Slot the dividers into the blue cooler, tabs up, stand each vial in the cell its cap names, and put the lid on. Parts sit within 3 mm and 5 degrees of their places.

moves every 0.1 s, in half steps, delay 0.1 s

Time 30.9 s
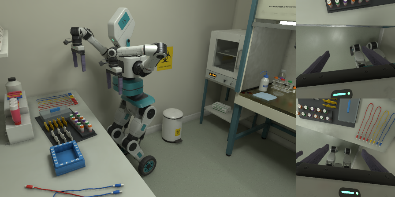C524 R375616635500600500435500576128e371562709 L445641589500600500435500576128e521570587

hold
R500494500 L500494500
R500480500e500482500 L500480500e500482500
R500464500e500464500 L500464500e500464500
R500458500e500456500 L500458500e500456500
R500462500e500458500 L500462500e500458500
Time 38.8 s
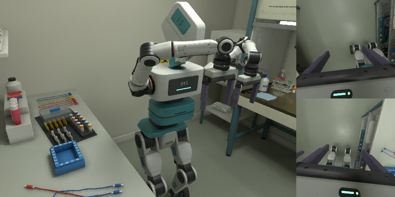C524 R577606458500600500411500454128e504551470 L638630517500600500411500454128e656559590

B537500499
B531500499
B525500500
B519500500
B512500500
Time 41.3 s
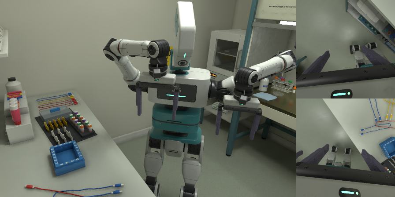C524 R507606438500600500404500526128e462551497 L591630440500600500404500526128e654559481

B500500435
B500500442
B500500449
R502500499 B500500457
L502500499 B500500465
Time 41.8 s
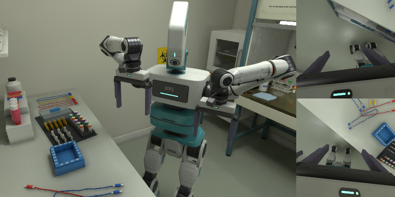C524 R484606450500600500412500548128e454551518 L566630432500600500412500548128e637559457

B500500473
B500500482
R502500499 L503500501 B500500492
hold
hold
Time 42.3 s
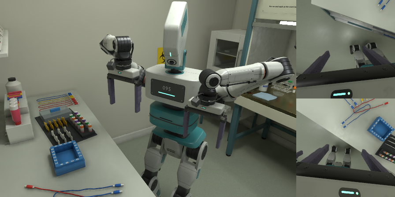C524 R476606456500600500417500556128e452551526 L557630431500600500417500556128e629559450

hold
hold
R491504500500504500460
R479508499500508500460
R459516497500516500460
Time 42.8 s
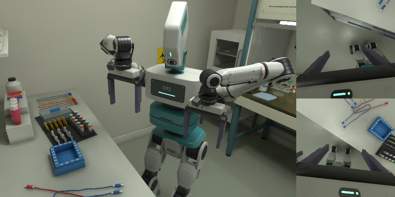C524 R476606456500600500418500557128e452551526 L557630431500600500417500556128e630559450

R439524498500524500460
R423532497500530500460
R412536497500534500460
R408538497500536500460e471516514
R409538499500538500460
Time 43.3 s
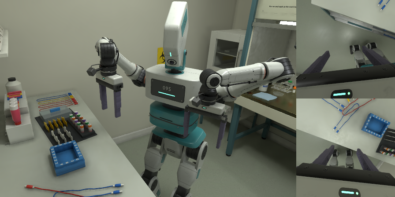C524 R459613456500600500433500574088e444555529 L557630431500600500417500556128e630559450

R409538503500538500460
R408538511500536500469
R409538519499536503500
R413538526499536503500
R416540533500536500500e460530532
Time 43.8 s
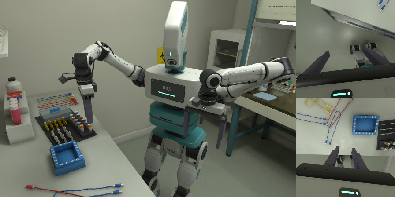C524 R434624458500600500463500593043e436561533 L557630431500600500417500556128e630559450

R417540539500536500500e460532537
R420538547501536502500e459534544
R424536554501538502500
R426536555500538500500e466534549
R428538558500536500500e468538549
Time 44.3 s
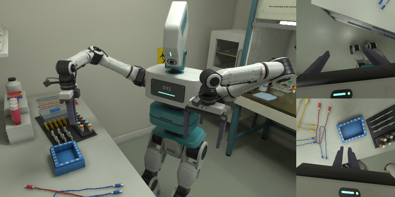C524 R412634470500600500498500600018e425570544 L557630431500600500417500556128e630559450

R429538560500536500500
R430536562501536502500
R429536565501536502500e477540549
R428538567500536500500e481536549
R428540572500538500500e486528546
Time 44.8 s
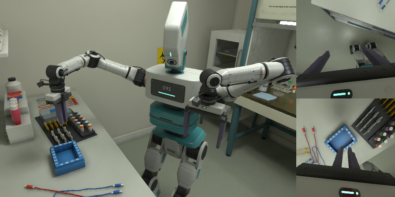C524 R392644487500600500532500595018e418580558 L557630431500600500417500556128e630559450

R431536570500538500500e487536544
R432536572501536502500e488538541
R431538575501536502500
R433538574500536500500
R438540569500534500500
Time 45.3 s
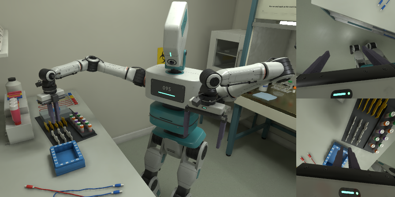C524 R373655507500600500563500578018e415589570 L557630431500600500417500556128e630559450

R451546554501526502500
R464552537501518502500
R481544520
R494530507
R500514500
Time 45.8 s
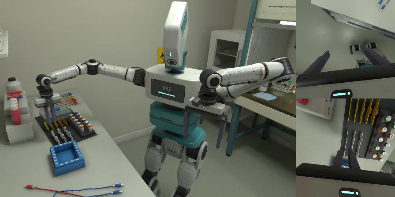C524 R362667520500600500578500563018e414595574 L557630431500600500417500556128e630559450

hold
hold
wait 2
R502508499
R502518499
R502534499
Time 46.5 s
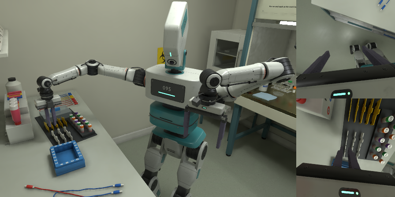C524 R362670520500600500578500563018e414595574 L557630431500600500417500556128e630559450

R504548498500500500494
R504552498
R502550499
R500548500
R500548500
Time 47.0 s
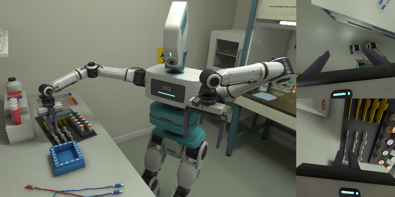C524 R363682520500600500578500563018e414599573 L557630431500600500417500556128e630559450

R500536500
R500524500
hold
hold
R500500500500502500488
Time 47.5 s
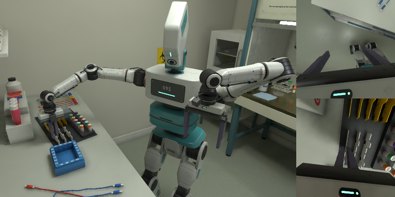C524 R363690520500600500578500563012e413602572 L557630431500600500417500556128e630559450

hold
hold
hold
hold
hold
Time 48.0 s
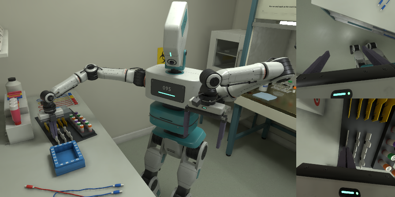C524 R363690520500600500578500562002e413602572 L557630431500600500417500556128e630559450

hold
hold
R500490500
R500476500
R500456500
R501438497
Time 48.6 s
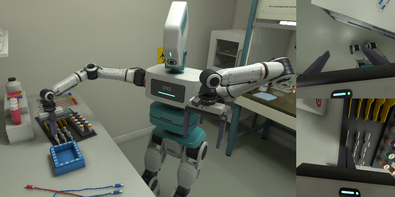C524 R363688520500600500578500562001e413601572 L557630431500600500417500556128e630559450

R510424489
R524420475
R543436455499502498500
R561462438498506496500
R570484427498510496500
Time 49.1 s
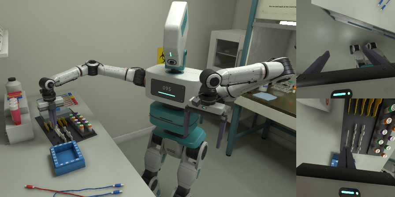C524 R368669514500600499579501562001e414596574 L557630431500600500417500556128e630559450

R570494425496510497500
R570500425496508497500e501484464
R572502424496508497500
R572506424496510497500
R569514430496510497500
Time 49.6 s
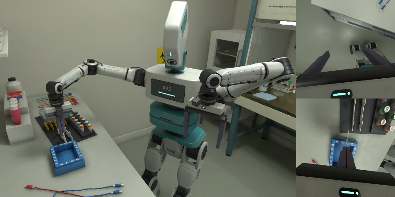C524 R389667492502600497584500554001e414592565 L557630431500600500417500556128e630559450

R558522441
R545530454
R525528473499500498500
R510522489
R501512497
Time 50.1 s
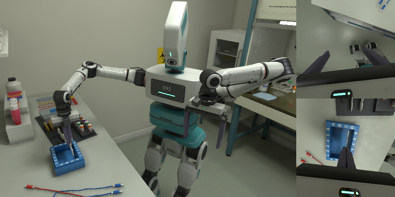C524 R400674479503600496586500551001e415593555 L557630431500600500417500556128e630559450

hold
hold
hold
R499504503
R500510504
R500514504
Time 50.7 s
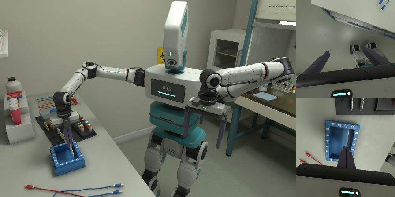C524 R400675479503600495586500551001e414594555 L557630431500600500417500556128e630559450

R499512503
R497510504
R496508506501500502500
R498510505504500503500
R501514502507500506500
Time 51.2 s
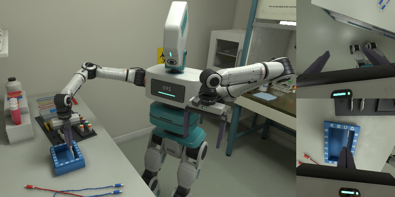C524 R400678480503600495586500551001e414595555 L557630431500600500417500556128e630559450

R502526499509500505500
R501536497e503504479
R501540497
R501536497
R500522500
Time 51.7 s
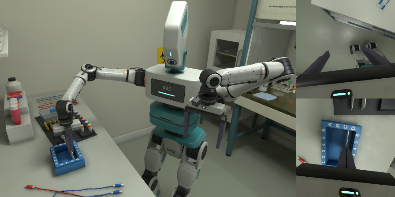C524 R400686480500600500586500551001e415596550 L557630431500600500417500556128e630559450

R500506500
hold
hold
R500500500500500500510
R500500500500500500509
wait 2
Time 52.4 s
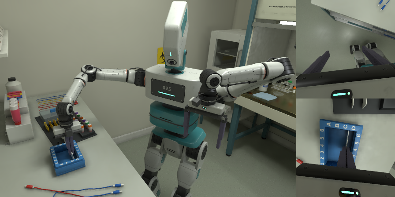C524 R400688480500600500586500551011e415597550 L557630431500600500417500556128e630559450

hold
hold
R500494500
R500484500
R500464500
R500440500
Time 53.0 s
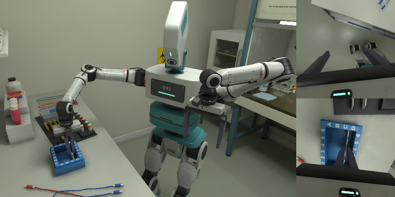C524 R400686480500600500586500551010e415597550 L557630431500600500417500556128e630559450

R488432517
R467442547500498500500
R450464572500494500508
R443484585500492500500
R439496591502490499500e499506569
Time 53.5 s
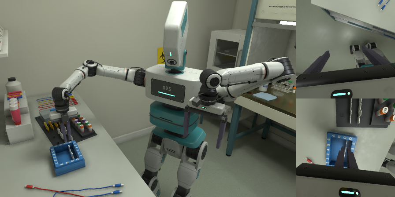C524 R393672491500600499585500553010e414593561 L557630431500600500417500556128e630559450

R439500591502490499500
R439502591500490500500
R437504592501490502500
R443510585501492502500
R451518570502494499500
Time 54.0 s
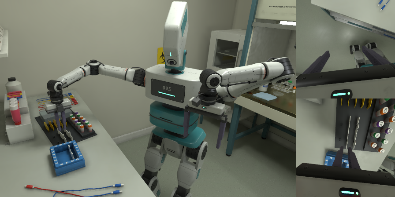C524 R376672517500600499579500561018e415597579 L557630431500600500417500556128e630559450

R464524550
R480524527
R493518512501500502500
R499508503
R500502500
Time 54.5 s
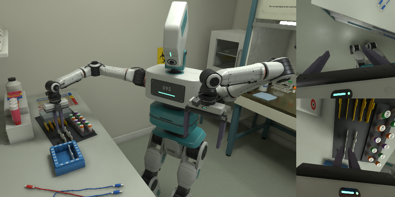C524 R370677526501600500578500563018e416600585 L557630431500600500417500556128e630559450

hold
hold
R500512500
R502524499
R500542500
R500552500500500500494
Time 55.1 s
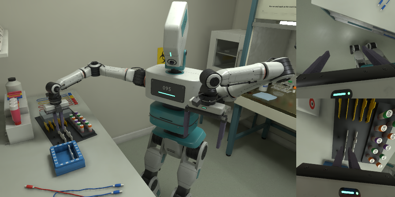C524 R370679526500600500578500563018e416601584 L557630431500600500417500556128e630559450

R500546500
R500532500
R500516500
hold
hold
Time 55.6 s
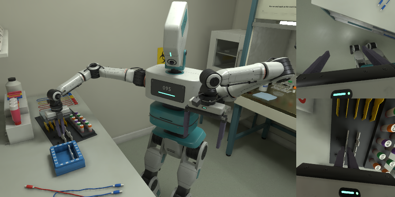C524 R370690526500600500578500563012e415603583 L557630431500600500417500556128e630559450

R500498500500500500488
hold
hold
hold
R500490500
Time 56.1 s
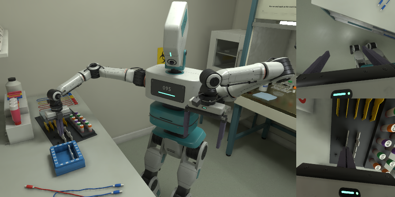C524 R370690526500600500578500563001e415603583 L557630431500600500417500556128e630559450

R500478500
R500458500
R501440497
R507424488
R516420473500500500500
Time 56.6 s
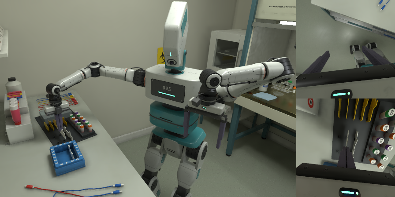C524 R370679526500600500578500563001e416601584 L557630431500600500417500556128e630559450

R528436447499504498500
R539460424499506498500
R545484412499508498500
R548496409496510497500
R548500411496510497500e498484444
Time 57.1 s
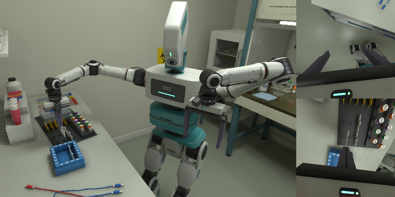C524 R379667508501600499581500559001e414597576 L557630431500600500417500556128e630559450

R548500411496510497500e500482438
R546502410495508498500
R545508412495508498500
R540516426496506497500
R532520441
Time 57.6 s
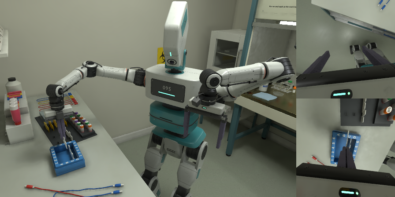C524 R390668486503600496585500552001e414594559 L557630431500600500417500556128e630559450

R519522465
R508518483
R500510496
R500504500
R501502502500502500500
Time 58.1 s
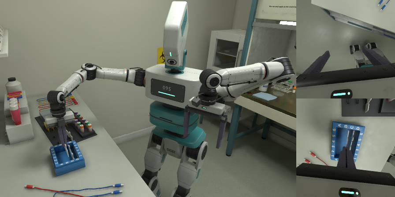C524 R395673476503600495586500551001e415595551 L557630431500600500417500556128e630559450

R500500500
R498500501500500500500
hold
R500502500
R500512500
R500522500500498500500
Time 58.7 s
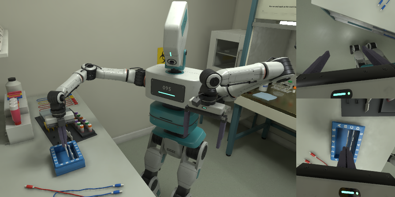C524 R395673476503600495586500551001e415595551 L557630431500600500417500556128e630559450

R500524500
R500516500
R497510504
R496508506501500502500
R497510504504500505500
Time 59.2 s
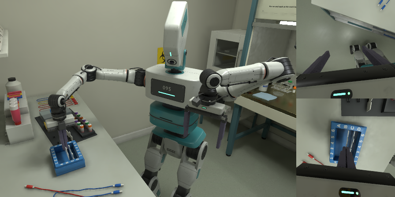C524 R395678477503600495586500552001e414597551 L557630431500600500417500556128e630559450

R500514500509500505500
R500526500
R501536497504500503500
R501538497
R501536497e501510488
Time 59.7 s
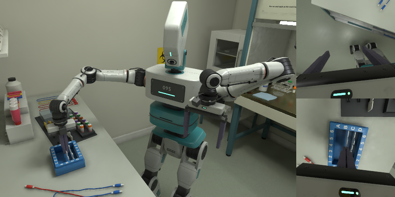C524 R395685477500600500586500552001e415599548 L557630431500600500417500556128e630559450

R500522500500500500500e502500495
R500506500e500500496
hold
hold
R500500500500500500510
R500500500500500500509
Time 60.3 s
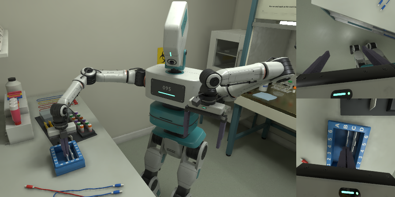C524 R395688477500600500586500552001e415600546 L557630431500600500417500556128e630559450

hold
hold
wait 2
R500498500
R500490500
R500478500
